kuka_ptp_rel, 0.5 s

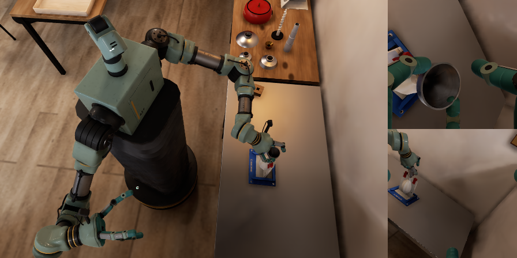R joints -10 39 75 128 -91 102 -143, 292 -402 492, 76 64 -7, 64 -77 -4, 142, tips 0 -82 147, 71 41 147, -71 41 147. L joints 70 21 -87 94 59 -107 -53, 646 112 228, 69 21 -69, 66 21 72, 54, tips 0 33 146, 32 -17 147, -32 -17 147. Torso joints 487. Base. Camera 517 -401 1290, -21 39 -90, 91 42 -3

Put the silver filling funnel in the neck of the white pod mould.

L: PTP_REL {A1 -0.84, A2 -0.58, A3 -0.55, A4 -1.67, A5 -1.15, A6 1.48, A7 -0.77}
L: GRIP(39.7)
L: SET_index({index_x -2.0, index_y 0.0, index_z -2.0})
L: SET_middle({middle_x 3.1, middle_y 0.1, middle_z -3.0})
